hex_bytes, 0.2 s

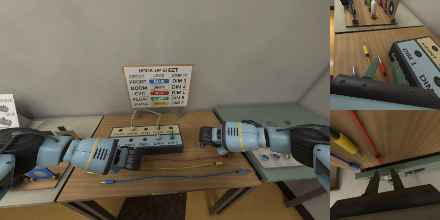R 360 537 357, 78 62 7, -8 -1 100, 32. L -271 537 298, -71 62 35, 44 -1 90, 37. Base. Camera 599, 0 60 80, 100 0 0

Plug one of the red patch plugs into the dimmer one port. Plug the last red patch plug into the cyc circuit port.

85778689C8127FD7EBB6979381887673C6D18D09AC800800800
